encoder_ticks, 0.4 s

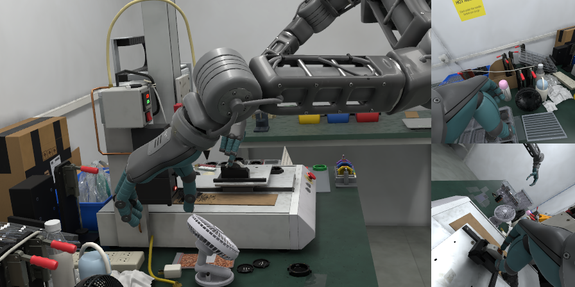R joints 68 26 -115 75 -44 26 75, 484 -31 214, 22 15 -96, -32 95 7, 12, tips 15 28 124, 16 66 125, 6 43 74, -10 40 66. L joints -40 30 63 94 78 -66 -17, 230 690 367, 16 -29 -94, -88 -48 0, 60, tips 15 -9 125, 21 -84 125, 5 -84 125, -13 -85 122. Torso joints 623. Base. Camera -187 1267 629, 47 -85 -24, -88 -47 -7
2821,2348,738,2898,1551,2346,2906,12,15,28,124,16,66,125,6,43,74,-10,40,66,1596,2391,2764,3118,2930,1295,1850,60,15,-9,125,21,-84,125,5,-84,125,-13,-85,122,623,0,0,2048

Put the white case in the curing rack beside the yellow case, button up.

2821,2348,738,2898,1551,2346,2906,6,15,32,124,16,60,125,6,43,74,-10,40,66,1596,2391,2764,3118,2930,1295,1850,60,15,-9,125,21,-84,125,5,-84,125,-13,-85,122,623,0,0,2048
